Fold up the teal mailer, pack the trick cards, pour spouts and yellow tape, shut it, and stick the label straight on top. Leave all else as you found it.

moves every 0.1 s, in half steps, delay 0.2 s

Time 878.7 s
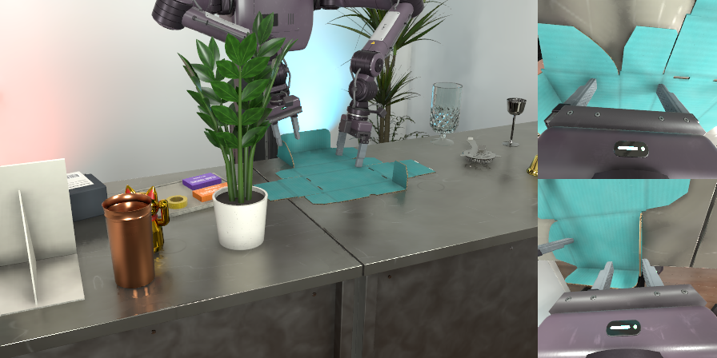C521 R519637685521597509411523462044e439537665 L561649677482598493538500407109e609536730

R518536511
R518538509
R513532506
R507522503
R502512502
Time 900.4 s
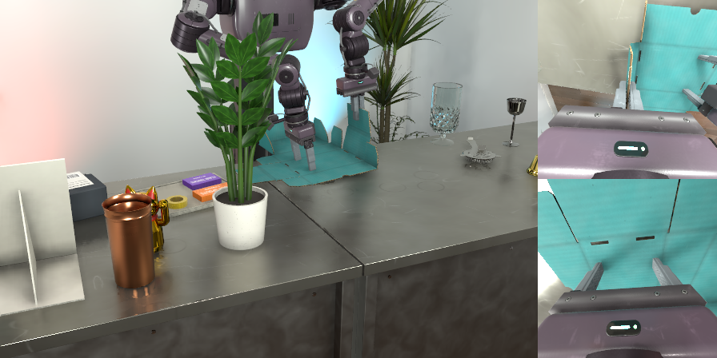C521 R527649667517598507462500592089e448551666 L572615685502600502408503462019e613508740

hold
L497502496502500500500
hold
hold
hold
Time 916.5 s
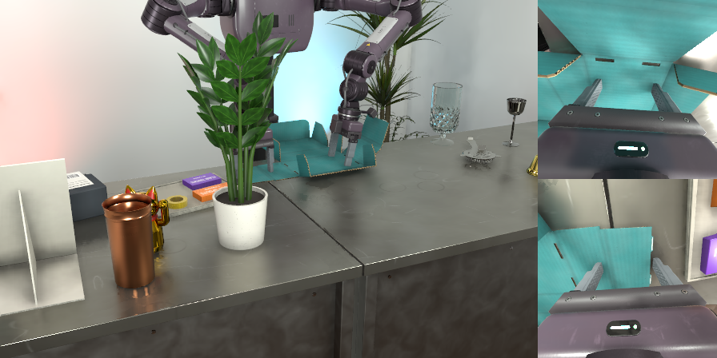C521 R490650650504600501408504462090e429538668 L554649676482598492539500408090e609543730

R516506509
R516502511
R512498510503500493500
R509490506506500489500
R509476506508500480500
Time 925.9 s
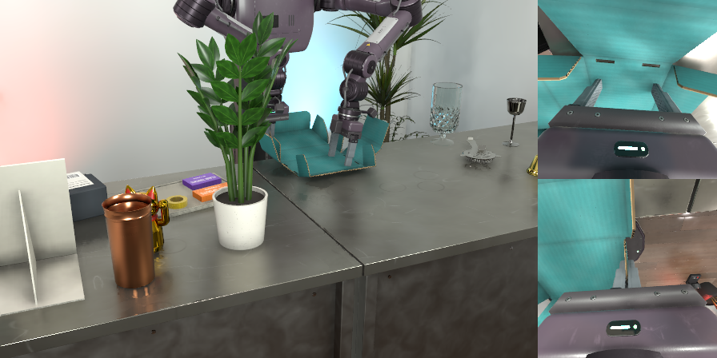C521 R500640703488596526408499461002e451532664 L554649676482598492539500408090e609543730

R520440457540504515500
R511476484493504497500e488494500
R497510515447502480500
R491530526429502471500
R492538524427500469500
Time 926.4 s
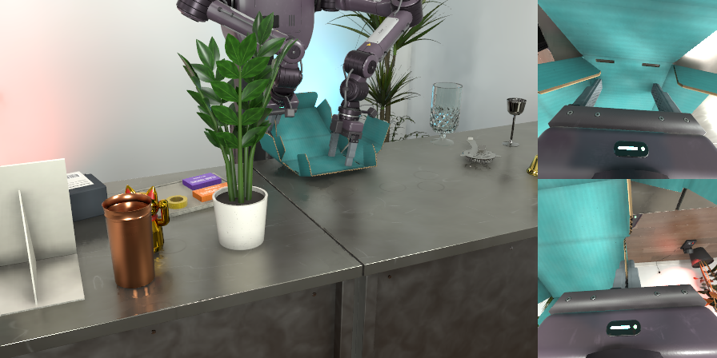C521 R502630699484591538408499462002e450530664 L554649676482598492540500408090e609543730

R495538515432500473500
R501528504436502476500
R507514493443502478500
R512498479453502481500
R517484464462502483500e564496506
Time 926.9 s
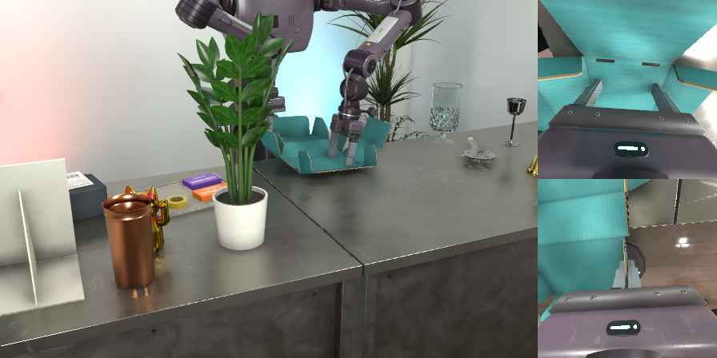C521 R501640702508597479408499461002e458536664 L554649676482598492539500408090e609543730

R523478451468502484500e551476509
R528480444473502487500
R528488444478502490500
R522494455484502493500
R515500473491502494500
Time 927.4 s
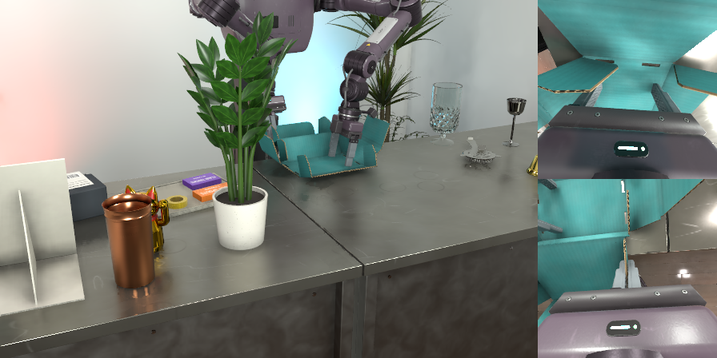C521 R505636691518587455408500462002e469533666 L554649676482598492539500408090e609543730

hold
R505500495
R500500510502502500528
R490502532508502500500
R485506548513500504538
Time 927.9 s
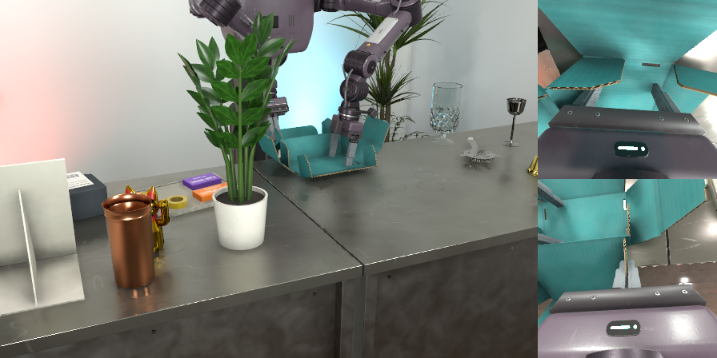C521 R506636688520585452408499462002e470533666 L554649676482598492539500408090e609543730

R484514552515500505500
R485500550515502503540
R482472544513502504535e515464503
R490448524513512502500e516420507
R506436497516530499500e478402504
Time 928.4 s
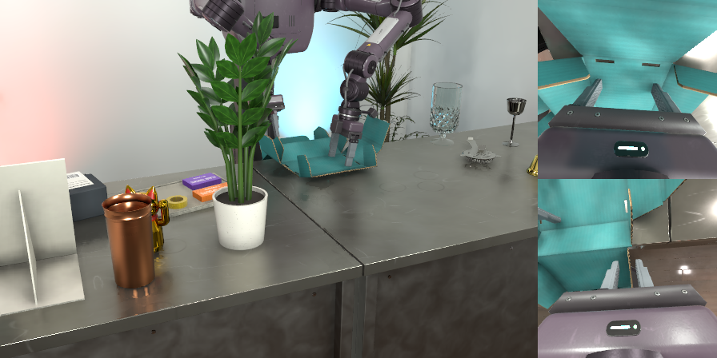C521 R502635701516591463407501462044e472533667 L554649676482598492539500408090e609543730

R529446460520548496509e427426494
R556472420525562491500e406468490
R575492392529572490540e425496490
R584498378531576490540
R588500377533578490527
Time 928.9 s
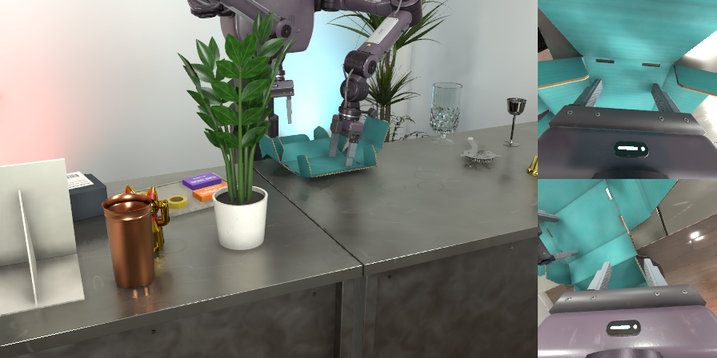C521 R513624686506597477401509511073e458518666 L554649676482598492539500408090e609543730

R587498379531578490500
R581500384529574490500
R575508394526570489500e551538502
R561524413524564489500e556536505
R535554450521556492500e542554504
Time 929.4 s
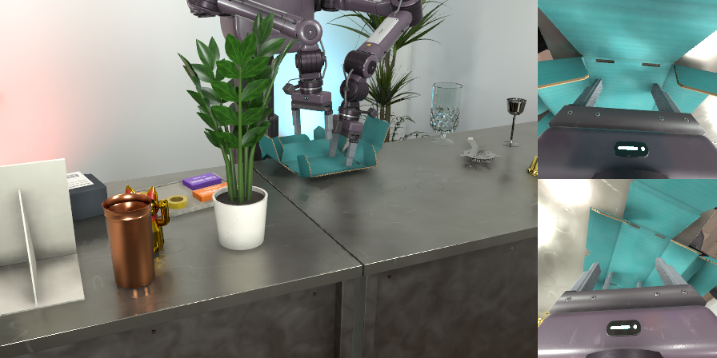C521 R537625653508600503435503576100e464528665 L554649676482598492539500408090e609543730

R513578481515542495500e525564505
R502582498506522497500
R498568500
R498550502
R498528502
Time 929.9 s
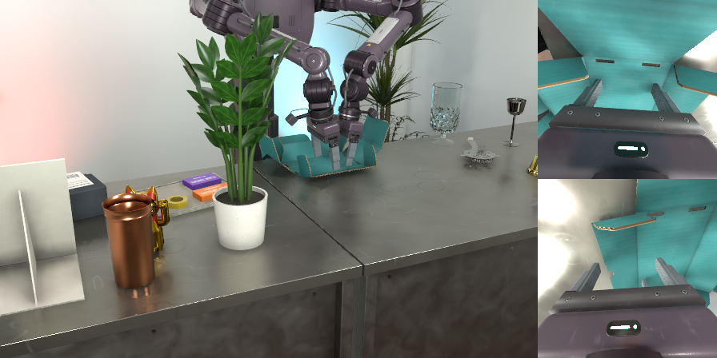C521 R542643646514598511462495592100e470541667 L554649676482598492539500408090e609543730

R498510502
R498502502
hold
hold
hold
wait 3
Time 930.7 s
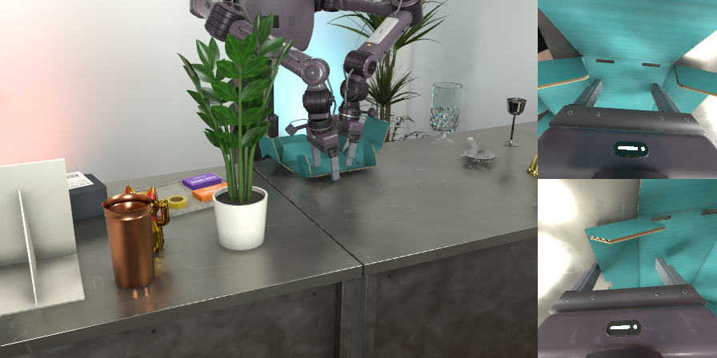C521 R542647646514598511462496592100e471544667 L554649676482598492539500408090e609543730

R495498507502498502500
R494494513504496501485
R496482511
R496470509500498500460
R496462509
R496460509500500500460
R494470513498500498460
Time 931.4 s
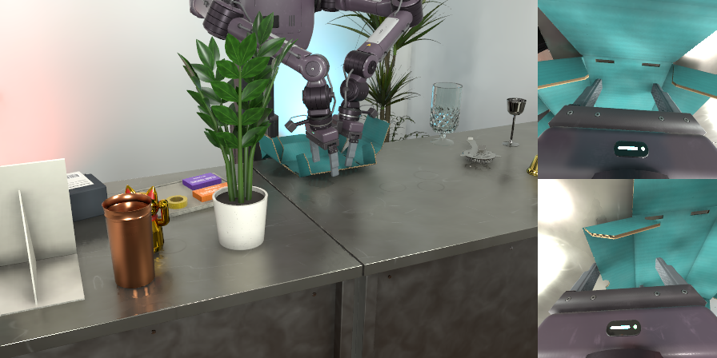C521 R541643648513598512460494591095e469540666 L554649676482598492539500408090e609543730

R493482518495500497460
R492506522493502497460
R490526524494502499460
R493524518498500500470
hold
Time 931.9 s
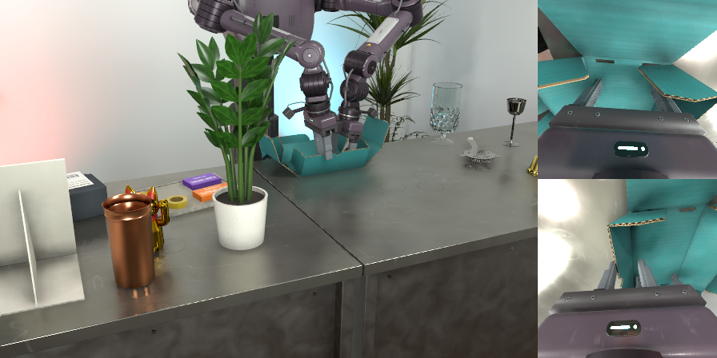C521 R540638651516599507461500592023e463539665 L554649676482598492539500408090e609543730

hold
R498506502
R496508503
R496512503
hold
hold
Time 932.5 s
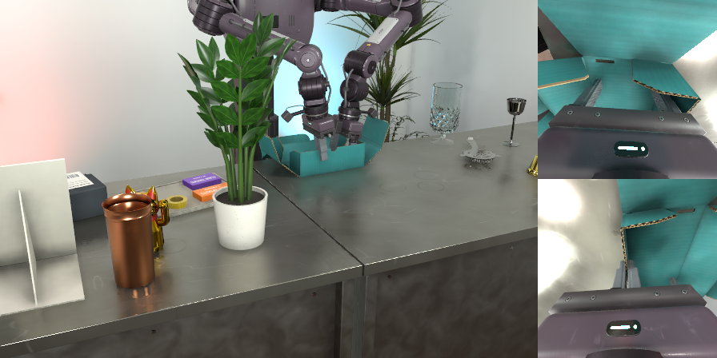C521 R540639652516599507461500592003e464539665 L554649676482598492539500408090e609543730

L500474508501500496500
L500430510502500491487
L500388510504500487500e502434498
L501378528506500487500e500428502
Re504504501 L508416572506500487500e518448521
L515470611508500486500e529476533
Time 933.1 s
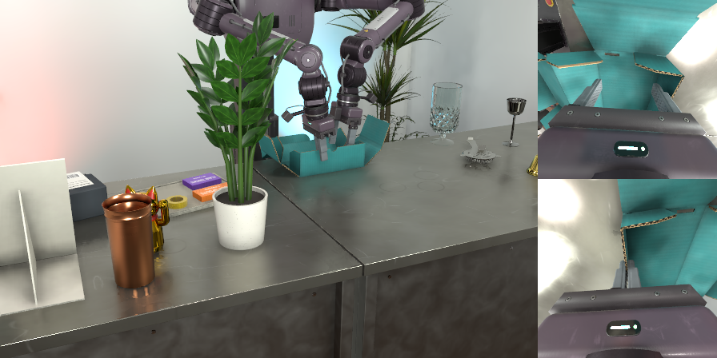C521 R540639652515599507461500592003e464539665 L554632678489599495539499408090e610531730

L515522599506500487500
L510552561504500489500
L501550528
L499534506
L500516502502500500500
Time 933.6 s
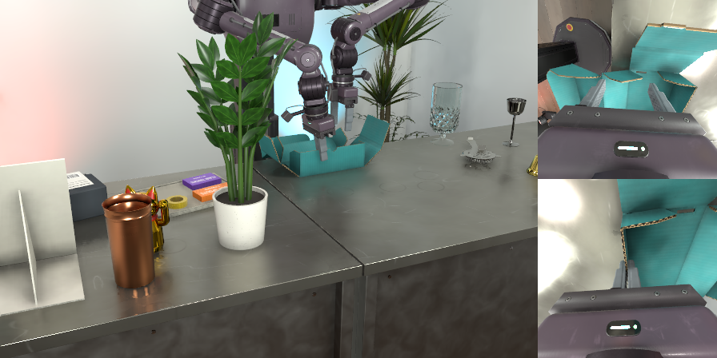C521 R540639652516599507461500592003e464538665 L557632699500600499539499408077e614532734

hold
hold
hold
L501502494
L505506485
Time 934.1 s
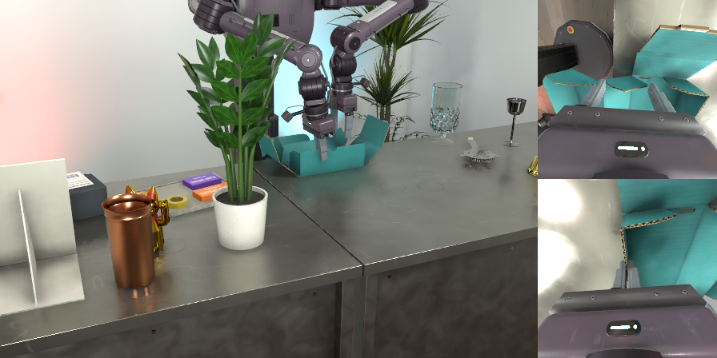C521 R540639652516599507461500592003e464538665 L557635700500600500539500408077e613533734

L507502482
L508498480
L506496480
L508494478
L509496474
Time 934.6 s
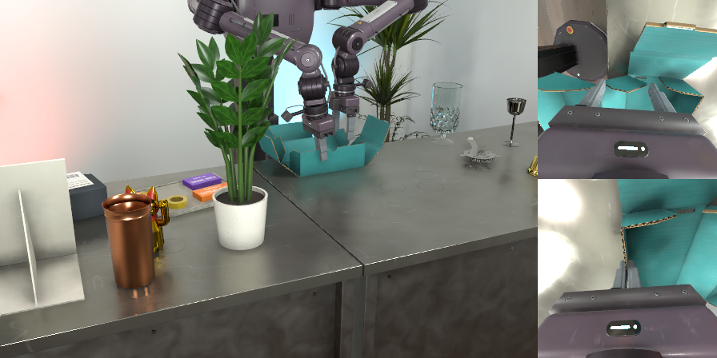C521 R540639652516599506461500592003e464538665 L559635696500600501539501408078e613533733

L510496469
L512498467
L512502467
L512506469
L512510469
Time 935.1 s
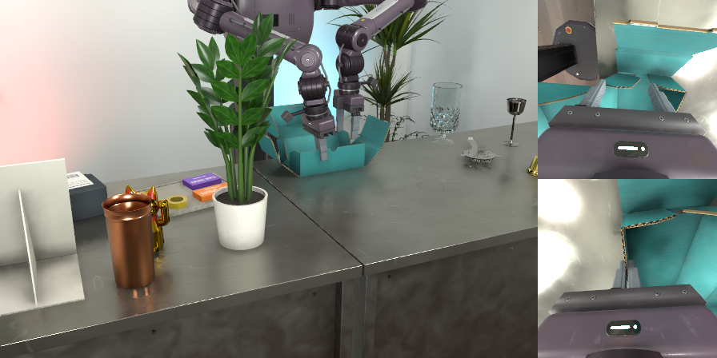C521 R540639652516599506461500592003e464538665 L562632689499600502539502408077e612532732

L512514469e488500488
L511516471496498499493
L505516483
hold
hold
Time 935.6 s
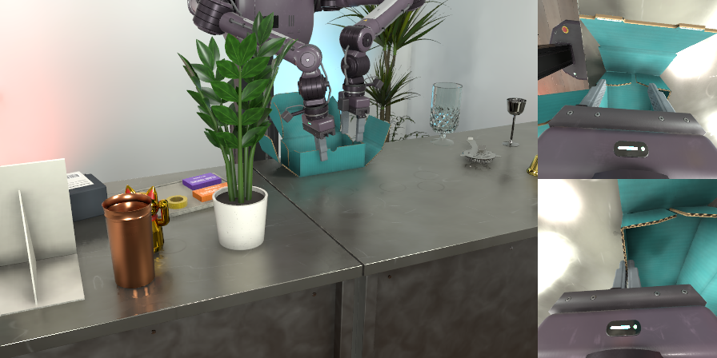C521 R540639652516599506462500592003e464539665 L564633683499600502539502408075e610531730

L501514496
hold
hold
R499512504500498500528
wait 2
R499512504502498500500
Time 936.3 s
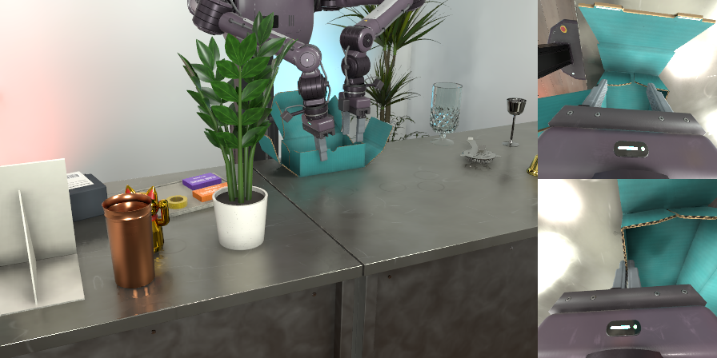C521 R539639652516599506462501592003e464539665 L564633683499600501539501408071e610531730

hold
hold
hold
hold
R500482500
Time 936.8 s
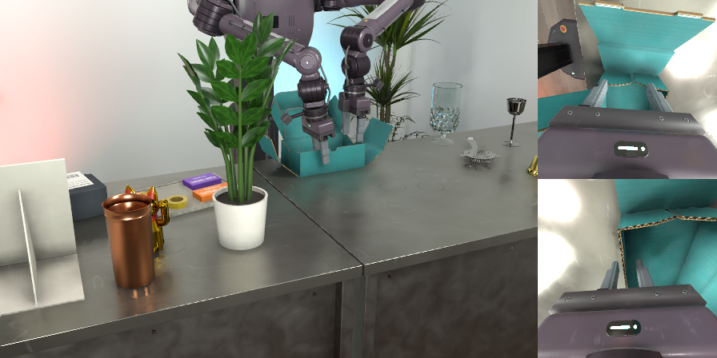C521 R539641652516598507461500592031e464540665 L564633683499600501539501408071e610531730

R500452500
R498424500
R498408500e485446497
R485402499495480497515
R457404498488448490500
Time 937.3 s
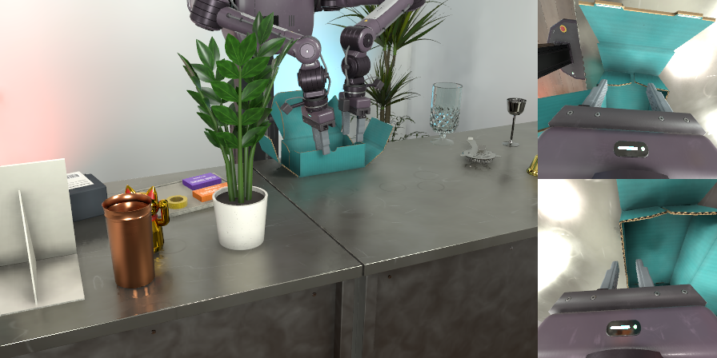C521 R539629652516598506461501592031e460531665 L564633683499600501539501408071e610531730

R422428497485426485535
R387466495482418483500
R367494495482414483500e359484531
R365502496482414483500e364492545
R369502497482416483500e376502555
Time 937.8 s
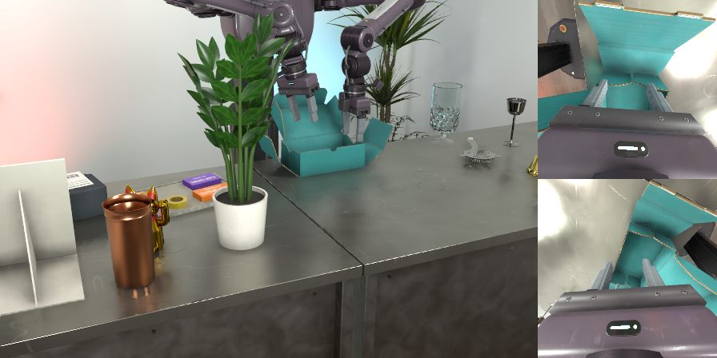C521 R519610651525597505418518554066e430520668 L564633683499600501539501408071e610531730

R373504496482418483500e393508559
R395524496483424485500e422524548
R428558498485434487500e458536524
R459578500490454492500e490536502
R485578499495478497500e506534489
